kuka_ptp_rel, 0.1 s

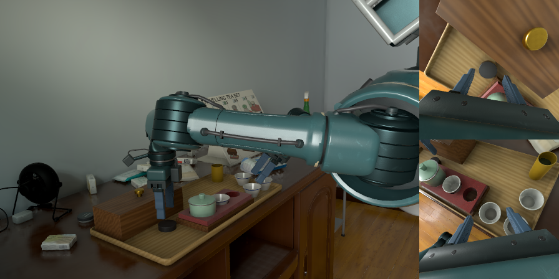R joints 41 52 -43 121 -121 71 14, 477 -163 74, 47 39 -79, 64 -77 0, 74. L joints 98 23 -110 69 -78 77 68, 571 151 60, 1 0 -100, 43 -90 0, 62. Torso joints 324. Base. Camera -59 784 438, 59 -78 -22, -80 -59 -4

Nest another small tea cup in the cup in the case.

R: PTP_REL {A1 -0.23, A2 -0.69, A3 -0.50, A4 -0.76, A5 -0.80, A6 -0.48, A7 -0.17}
L: PTP_REL {A1 0.04, A2 0.03, A3 0.00, A4 0.09, A5 -0.01, A6 0.00, A7 0.06}
